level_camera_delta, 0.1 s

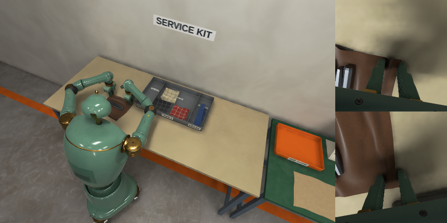R -234 1273 1094, 1 100 -1, 41 0 91, 24. L -414 1273 1179, 0 100 0, 42 0 91, 22. Base. Camera 1287, 5 78 62, 100 -7 0

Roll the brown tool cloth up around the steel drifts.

R501501502500500500495 L500503501500500500494 B500500500
